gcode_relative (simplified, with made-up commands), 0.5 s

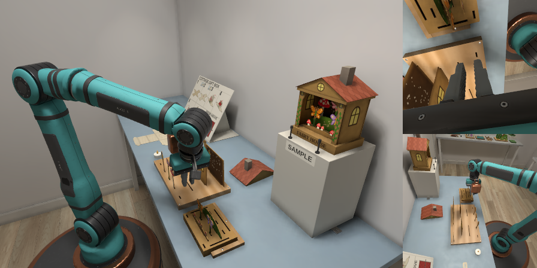R 345 -317 114, 3 29 -96, -99 11 0, 15. Camera 65 -889 587, 46 78 -44, 85 -52 -3

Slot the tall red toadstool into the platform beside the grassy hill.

G91 G1 X2.8 Y93.9 Z-0.4
